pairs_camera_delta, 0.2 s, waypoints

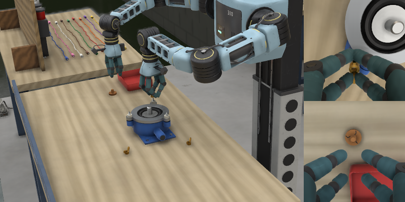R -160 -125 2189, 6 90 42, -33 -38 86, 17, tips 19 -17 131, 19 17 131, -19 17 131, -19 -17 131. L 6 -30 1921, 7 90 42, -81 30 -50, 0, tips 19 3 129, 19 -6 130, -19 -7 130, -19 6 130. Base. Camera 907, -6 -90 -42

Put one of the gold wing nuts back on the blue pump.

R: position x=+0 y=-1 z=+0 rotation rx=+0.0 ry=-0.8 rz=-0.2 grip=+1 thumb thumb_x=+0 thumb_y=+0 thumb_z=+0 index index_x=+0 index_y=+0 index_z=+0 middle middle_x=+0 middle_y=+0 middle_z=+0 ring ring_x=+0 ring_y=-1 ring_z=+0 | L: position x=+2 y=+6 z=+3 rotation rx=+0.0 ry=+0.1 rz=+0.1 thumb thumb_x=+0 thumb_y=-27 thumb_z=-20 index index_x=+0 index_y=+39 index_z=-35 middle middle_x=+0 middle_y=+39 middle_z=-33 ring ring_x=+0 ring_y=-38 ring_z=-33 | base forward=+0 left=+0 turn_left=+0.0
